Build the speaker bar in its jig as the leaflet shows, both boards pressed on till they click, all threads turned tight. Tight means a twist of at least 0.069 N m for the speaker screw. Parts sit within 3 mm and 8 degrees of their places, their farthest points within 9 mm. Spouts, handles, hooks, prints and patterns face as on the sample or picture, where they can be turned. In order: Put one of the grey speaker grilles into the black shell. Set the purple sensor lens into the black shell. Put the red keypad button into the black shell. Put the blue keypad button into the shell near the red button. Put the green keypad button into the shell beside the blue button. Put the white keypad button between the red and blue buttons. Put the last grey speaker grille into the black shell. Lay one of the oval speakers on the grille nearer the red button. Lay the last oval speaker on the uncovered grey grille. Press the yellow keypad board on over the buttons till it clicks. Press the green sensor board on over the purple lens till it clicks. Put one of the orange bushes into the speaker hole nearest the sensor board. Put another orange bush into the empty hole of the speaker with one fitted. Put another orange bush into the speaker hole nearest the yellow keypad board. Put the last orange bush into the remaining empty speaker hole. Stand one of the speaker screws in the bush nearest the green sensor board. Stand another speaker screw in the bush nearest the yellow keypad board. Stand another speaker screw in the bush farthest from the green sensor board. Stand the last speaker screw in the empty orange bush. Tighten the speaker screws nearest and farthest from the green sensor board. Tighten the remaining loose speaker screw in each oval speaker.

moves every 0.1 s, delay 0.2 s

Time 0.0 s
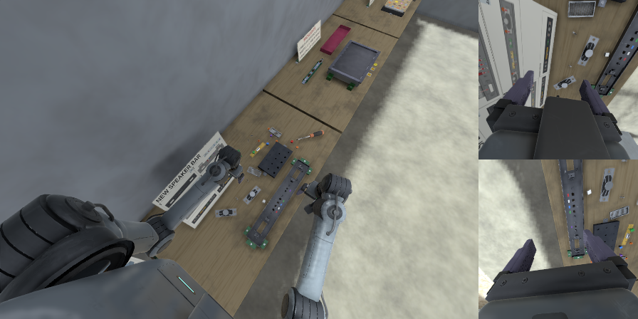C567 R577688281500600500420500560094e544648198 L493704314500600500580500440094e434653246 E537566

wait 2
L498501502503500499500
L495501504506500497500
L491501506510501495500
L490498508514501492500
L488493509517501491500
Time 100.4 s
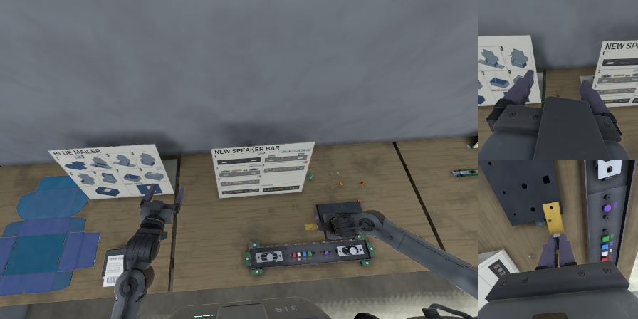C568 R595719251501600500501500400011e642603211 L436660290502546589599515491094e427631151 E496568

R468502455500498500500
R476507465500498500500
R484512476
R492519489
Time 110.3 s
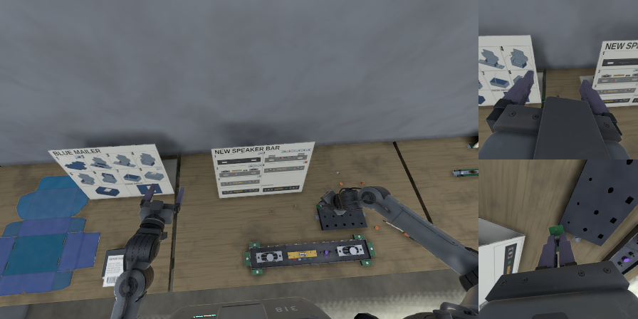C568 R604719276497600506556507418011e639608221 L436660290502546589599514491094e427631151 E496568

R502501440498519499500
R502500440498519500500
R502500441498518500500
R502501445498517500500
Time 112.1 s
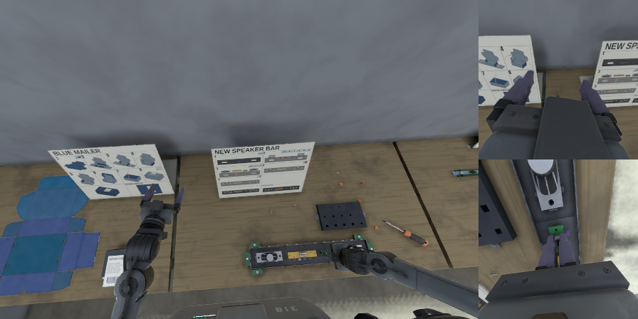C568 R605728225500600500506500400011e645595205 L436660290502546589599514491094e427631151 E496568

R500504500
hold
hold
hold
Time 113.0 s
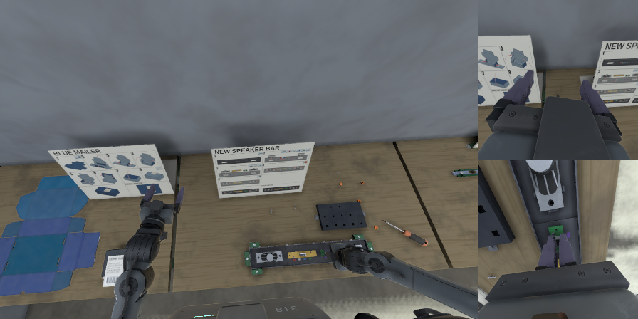C568 R605730225500600500506500400011e644597204 L436660290502546589599514491094e427631151 E496568

R500511500
R500511500
R500512500
hold
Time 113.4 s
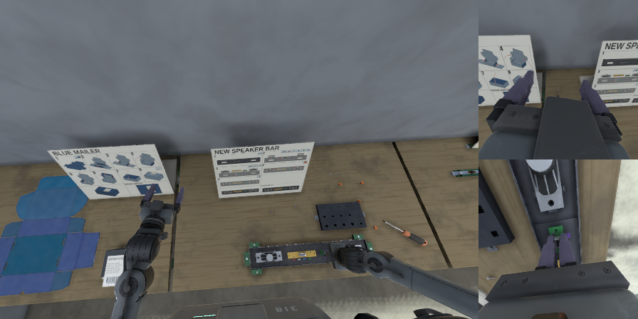C568 R605731225500600500506500400011e643598204 L436660290502546589599514491094e427631151 E496568

hold
hold
hold
R500508500
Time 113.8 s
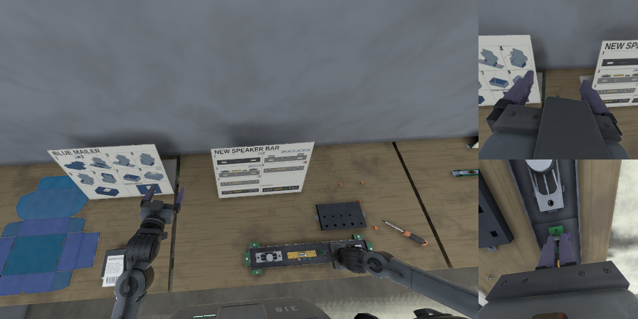C568 R605731225500600500506500400011e643598204 L436660290502546589599514491094e427631151 E496568

R500505500
R500502500
R500499500500500500510
R500499500500500500506
hold
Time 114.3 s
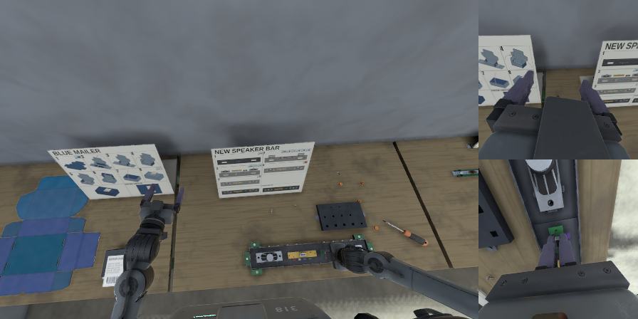C568 R604730225500600500508500400011e643597204 L434659286500546589599514493094e427630147 E496568

hold
hold
hold
hold
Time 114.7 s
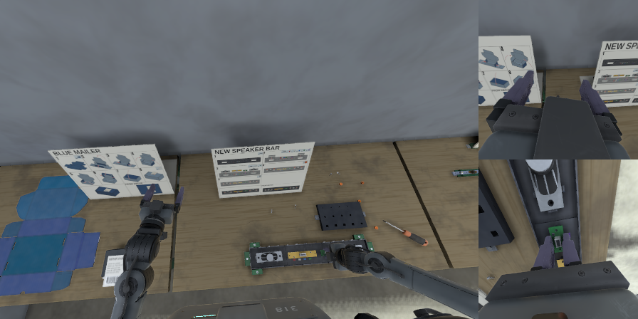C568 R605731225500600500506500400017e644597204 L436660290502546589599515491094e427631151 E496568

hold
R500490500
R501480501
R509477504
R517479507500500500511
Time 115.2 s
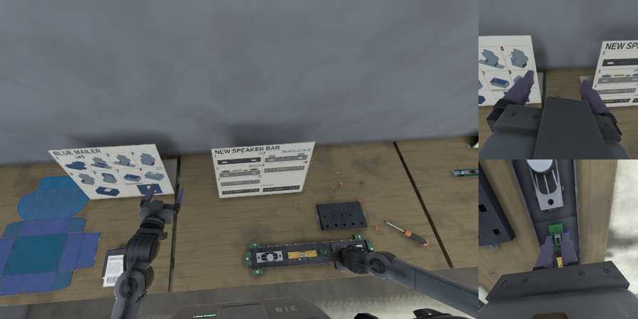C568 R605728225500600500506500400017e644596205 L436660290501546589599515491094e427631151 E496568

R530487511
R543496517
R551500520
R554500522
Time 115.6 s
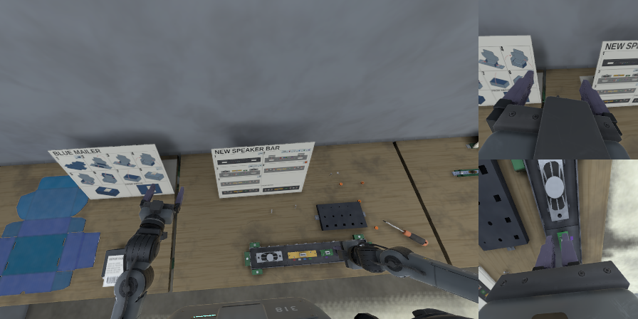C568 R613721228500600500506500400017e648584211 L436660290502546589599514491094e427631151 E496568

R555500522
R555500521
R555500522
R555500521500501500500
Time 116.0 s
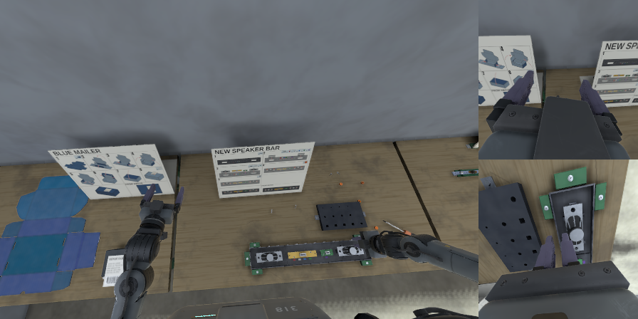C568 R639721238500600500506500400023e649579215 L436660290502546589599514491094e427631151 E496568

R554500521
R551500521
R542502517
R531505512
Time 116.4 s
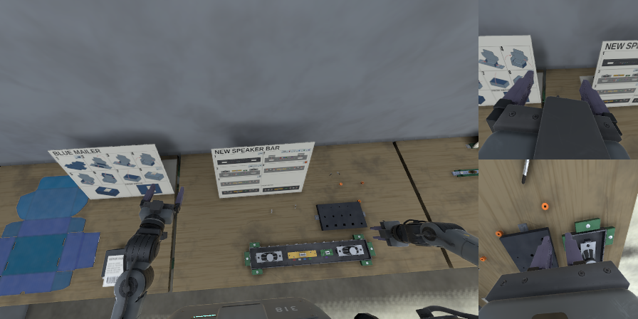C568 R664720247499600500505500400028e648583215 L436660290502546589599514491094e427631151 E496568

R517513506
R506519502
R500514500
R500505500
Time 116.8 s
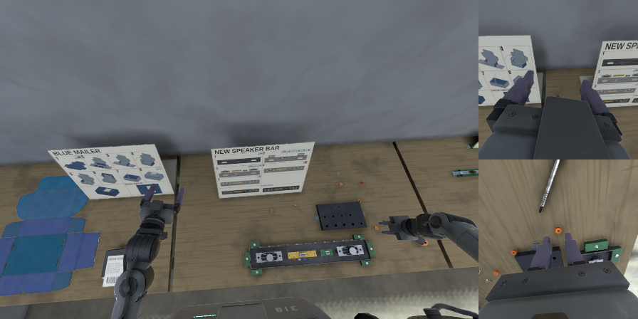C568 R675724252499600500505500400028e645594216 L436660290502546589599514491094e427631151 E496568

hold
hold
R500506499
R501513499
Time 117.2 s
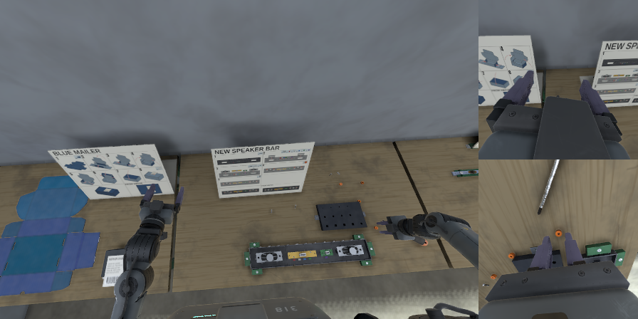C568 R675727252500600500505500400028e643599216 L436660290502546589599514491094e427631151 E496568

R501517500
R500516501
R500512501
R501508500
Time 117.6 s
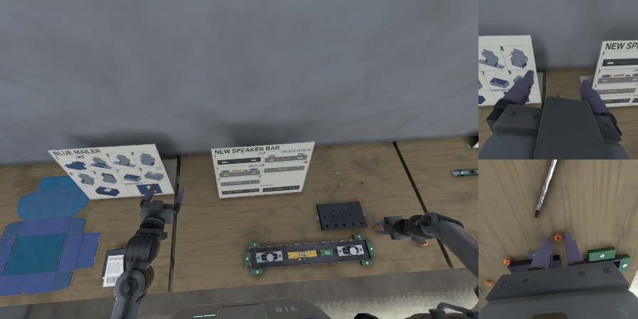C568 R675732251500600500505500400028e641604218 L436660290501546589599515491094e427631151 E496568

R501504500
hold
hold
R500500500500500499482
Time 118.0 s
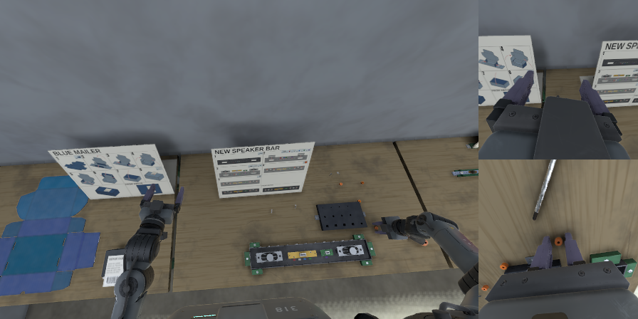C568 R675735252500600500505500400028e638609220 L436660290501546589599515491094e427631151 E496568

hold
R500500500500500500500
hold
hold
hold
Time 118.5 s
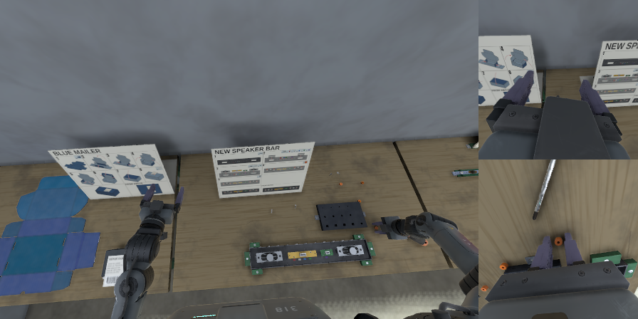C568 R676735252500600500505500400020e638608220 L436660290502546589599515491094e427631151 E496568

hold
R500500500500500500496
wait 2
R500491499
R500481499
R499470498
R492465496
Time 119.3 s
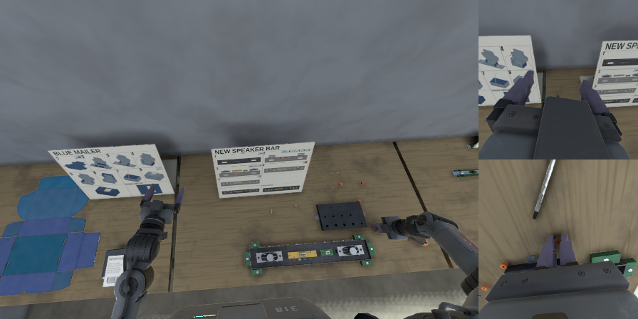C568 R675735252500600500505500400014e640607219 L436660290502546589599515491094e427631151 E496568

R477474489
R461488482
R449497476
R445500474
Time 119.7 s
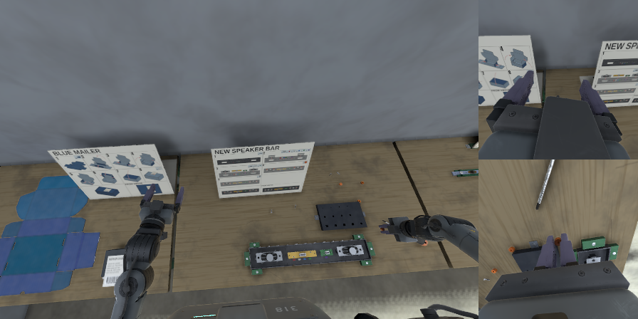C568 R671721249501600500505500400014e647589214 L436660290502546589599514491094e427631151 E496568

R444500473
R443500472
R444500472
R447502474
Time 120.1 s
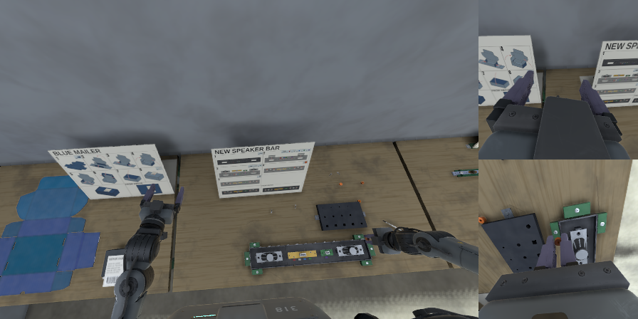C568 R648720238501600500505500400014e649578216 L436660290502546589599515491094e427631151 E496568

R459506480
R472511486
R486518493
R496523498
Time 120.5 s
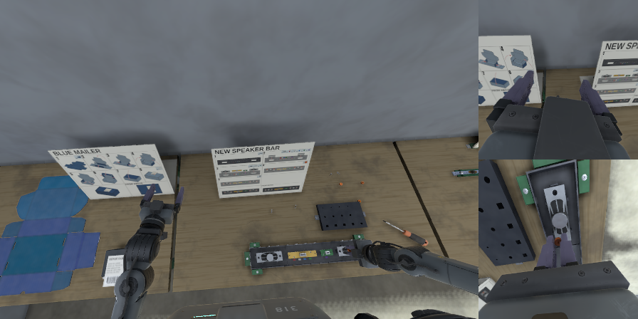C568 R625721228501600500505500400014e649580213 L436660290501546589599515491094e427631151 E496568

R500516500
hold
hold
hold
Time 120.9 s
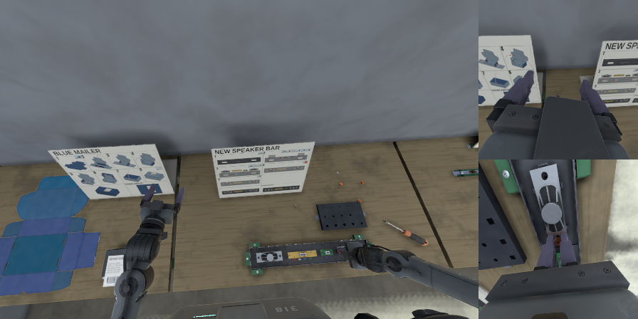C568 R622729226500600500505500400014e647589207 L436660290501546589599515491094e427631151 E496568

hold
R500502500
R501504500
R500505500
R500505500
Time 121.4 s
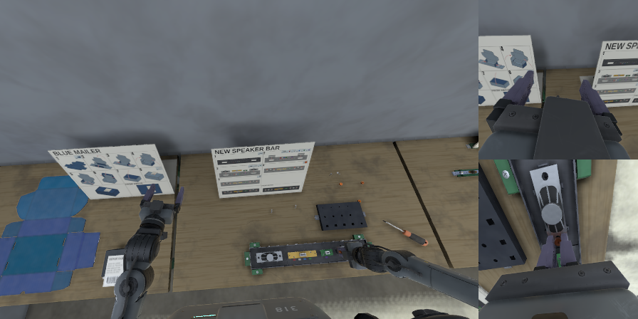C568 R622729226500600500505500400014e646590207 L436660290502546589599514491094e427631151 E496568

R500504500
R500502500
R500502500
hold
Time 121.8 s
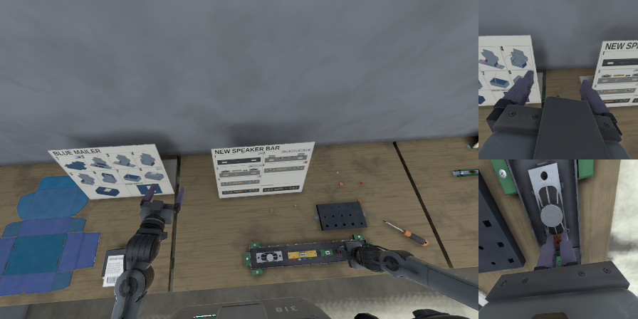C568 R622731226500600500505500400014e646592206 L436660290502546589599514491094e427631151 E496568

hold
R500500500
R500497500
hold
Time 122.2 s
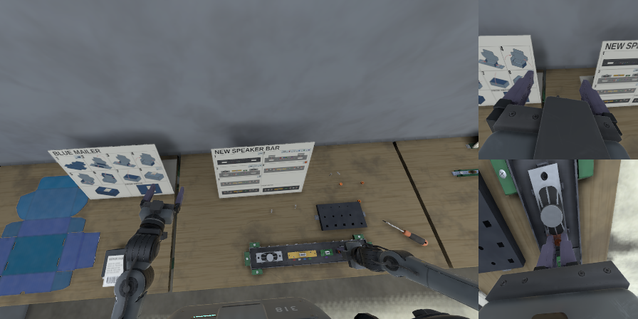C568 R622731226500600500505500400014e646592206 L436660290502546589599514491094e427631151 E496568

hold
R500501500
R500503500
R500503500
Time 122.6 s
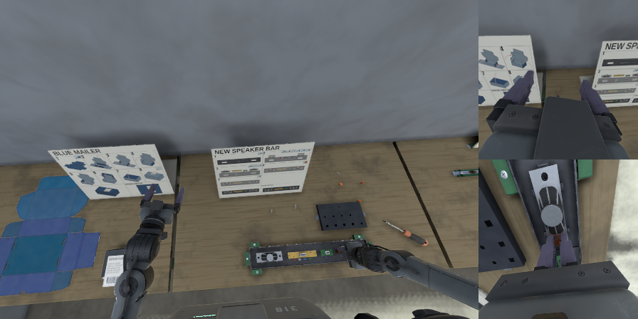C568 R622730226500600500505500400014e646591207 L436660290502546589599514491094e427631151 E496568

R500502500
hold
hold
R500499500
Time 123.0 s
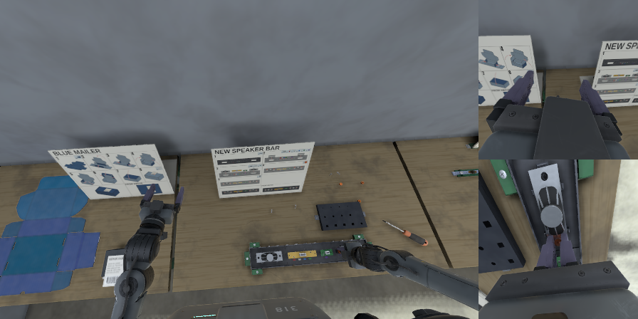C568 R622731226500600500505500400014e646592206 L436660290502546589599514491094e427631151 E496568

R500497500
R499497500
hold
R500501500
R500503500
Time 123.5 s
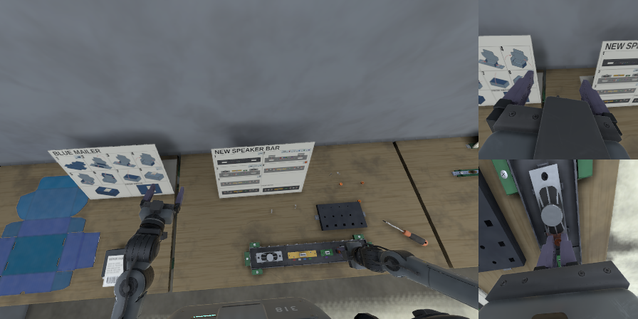C568 R622730226500600500505500400014e646591207 L436660290502546589599514491094e427631151 E496568

R500503500
R500503500
hold
hold
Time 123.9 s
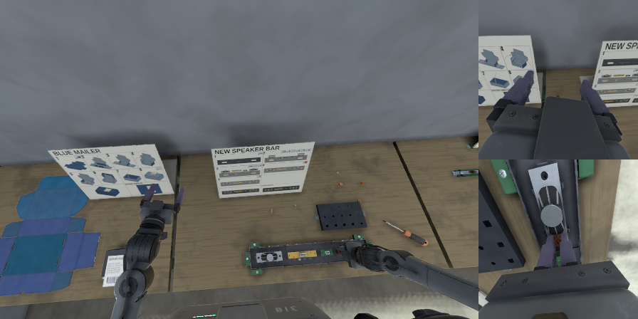C568 R622731226500600500505500400014e646592206 L436660290502546589599515491094e427631151 E496568

R500500500
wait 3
R499500500500500500510
R499500500500500500506
hold
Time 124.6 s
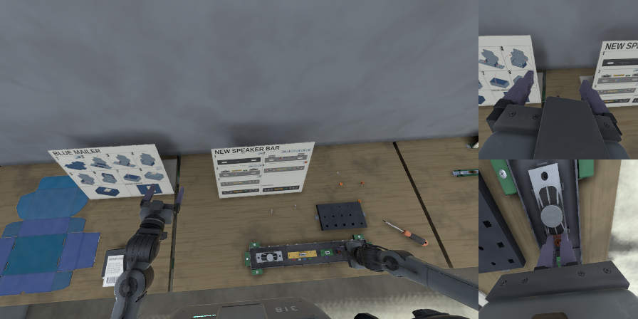C568 R622731226500600500505500400014e646592206 L436660290502546589599514491094e427631151 E496568

hold
hold
hold
hold
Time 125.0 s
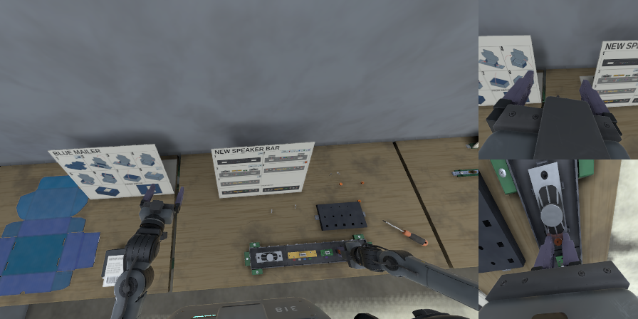C568 R622731226500600500505500400020e646592206 L436660290502546589599515491094e427631151 E496568

hold
R500492500
R501482501
R504474506500499499500
R507471512500497498508
R515479525501495496500
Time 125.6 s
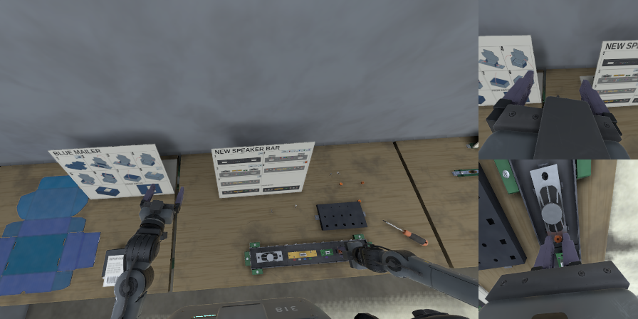C568 R622728226500600500505500400020e647588208 L436660290502546589599515491094e427631151 E496568

R523491537501494494500
R528498546501492492500
R530500550501491491500
R531500551502491491500
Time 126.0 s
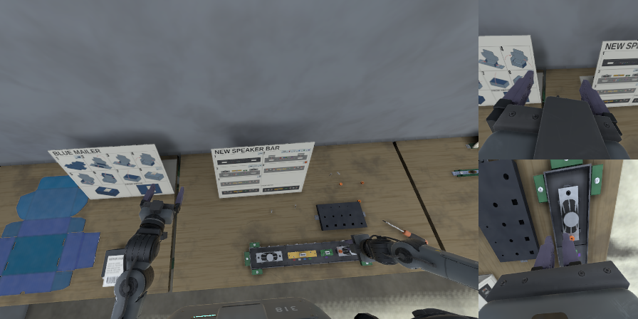C568 R629719237506600501512500401024e649580215 L436660290502546589599515491094e427631151 E496568

R531499551502491491500
R531499552502491491500
R531500552503491491500
R531500551504491491500
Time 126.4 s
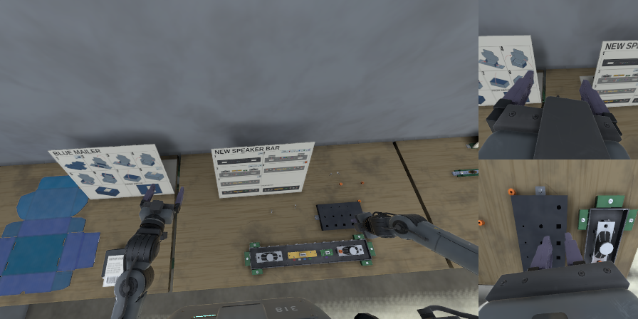C568 R643719259519598505526500403028e647588214 L436660290501546589599515491094e427631151 E496568

R531499551504491491500
R531499551504491491500
R531499552504491492500
R531499550504491492500
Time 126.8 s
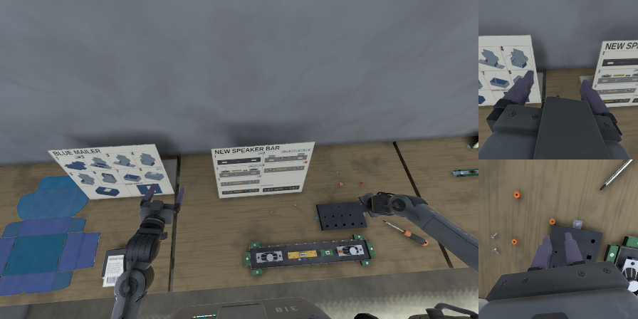C568 R657719281531594513539500408028e643599218 L436660290501546589599515491094e427631151 E496568

R529500548505491492500
R522504538504493494500
R516508526503495495500
R509516513
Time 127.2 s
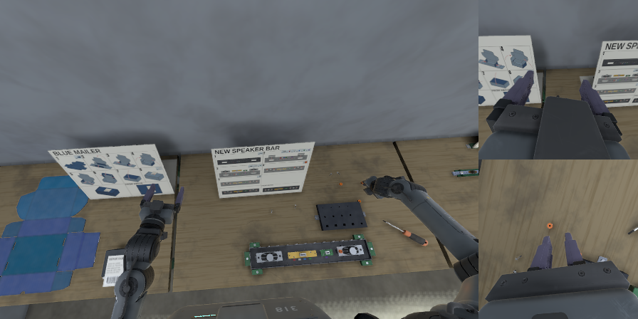C568 R670718303539589523551500414028e637609227 L436660290501546589599515491094e427631151 E496568

R503521504
R500515500
hold
hold
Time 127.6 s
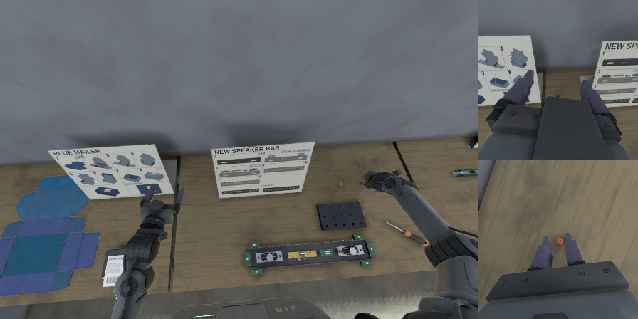C568 R675725310542587527555500416028e630616234 L436660290501546589599515491094e427631151 E496568

hold
R503503502
R507505504501500500500
R505507503
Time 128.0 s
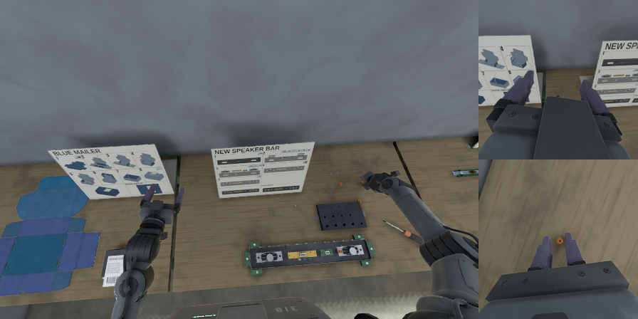C568 R675726310542587527555500416028e630616235 L436660290502546589599514491094e427631151 E496568

R501509500
R500512500
R500514501
R500511500
